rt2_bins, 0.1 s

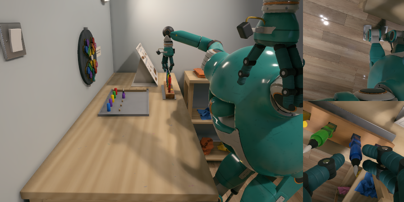R 127 -677 140, -2 2 -100, 22 -97 -2, 22, tips 0 -20 146, 12 19 147, -12 19 147. L 242 285 309, 0 0 -100, 0 -100 0, 126, tips 0 75 145, 12 -74 147, -12 -74 147. Base. Camera 580 645 441, -23 -91 -35, -97 25 0

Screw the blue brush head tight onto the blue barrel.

0 128 128 126 128 127 159 209 128 128 128 128 128 128 128 128 128 128 128 128 128 128 128 0 128 128 128 128 128 128 128 128 128 128 128 128
